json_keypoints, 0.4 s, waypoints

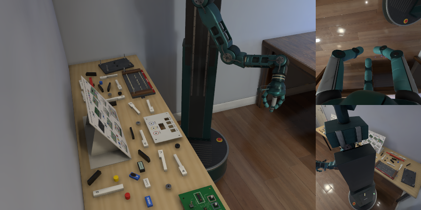R 337 395 88, -1 0 -100, -98 18 1, 30, tips 0 -23 152, 20 12 152, -20 12 153. Base. Camera 1595 17 954, -80 -15 -58, -16 99 -3
{"arm": {"points": [337.7, 395.0, 208.1, 361.6, 390.5, 88.0, 312.5, 399.3, 88.2], "thumb": [0.0, -23.1, 152.3], "index": [20.3, 11.7, 152.5], "middle": [-20.1, 11.6, 152.5]}, "base": [0.0, 0.0, 0.000]}

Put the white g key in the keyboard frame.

{"arm": {"points": [332.0, 395.2, 210.2, 356.7, 390.7, 90.2, 307.5, 399.5, 90.2], "thumb": [0.0, -23.4, 152.4], "index": [20.9, 11.5, 152.0], "middle": [-20.7, 11.4, 152.0]}, "base": [4.8, 0.0, -0.019]}
